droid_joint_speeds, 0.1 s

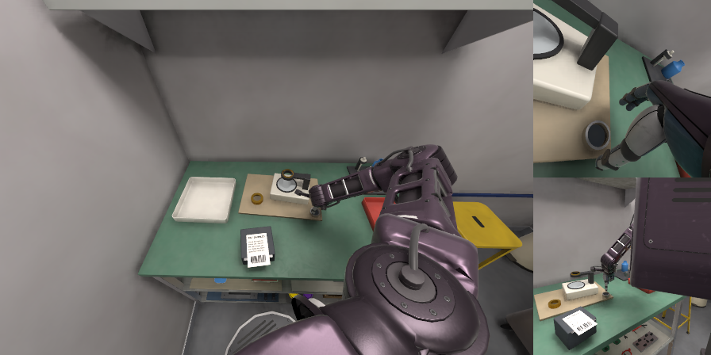R joints 72 75 -124 101 -151 61 -48, 363 -463 78, -1 0 -100, 36 -93 0, 74, tips 12 -4 104, 20 82 106, 5 83 106, -9 34 55, -18 32 50. Torso joints 814. Base. Head -33 47. Camera 119 -46 715, 57 -37 -73, -54 -84 0

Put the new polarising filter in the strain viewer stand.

[-0.14, -0.14, 0.00, -0.19, -0.04, -0.11, 0.11, 0.08, 0.000, 0.000, 0.000, 0.000, 0.000, 0.000, 0.000, 0.000, 0.000, 0.000, 0.000, 0.000, 0.000, 0.000, 0.000, 0.000, 0.000, 0.000, 0.00, 0.00, 0.00]
